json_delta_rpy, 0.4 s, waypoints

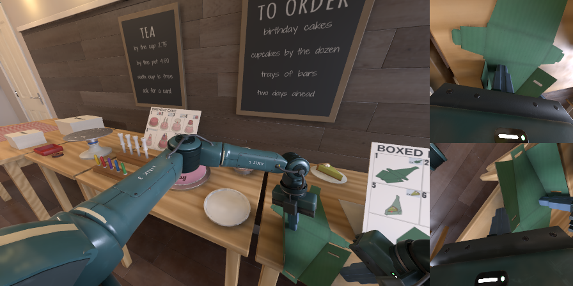R 421 -112 33, 18 37 -91, 39 82 41, 0. L 507 5 14, -3 -19 -98, -15 -97 19, 0. Base. Head 32 23. Camera 107 48 431, 78 49 -39, 53 -85 0

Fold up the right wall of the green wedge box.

{"right": {"position": {"x": 11.6, "y": 21.8, "z": 11.1}, "rotation": {"roll": 13.7, "pitch": -6.9, "yaw": -0.9}}, "left": {"position": {"x": -1.1, "y": -0.8, "z": -5.9}, "rotation": {"roll": -0.2, "pitch": 0.3, "yaw": -0.1}}, "base": {"forward": 0.0, "left": -0.1, "turn_left": 0.0}}
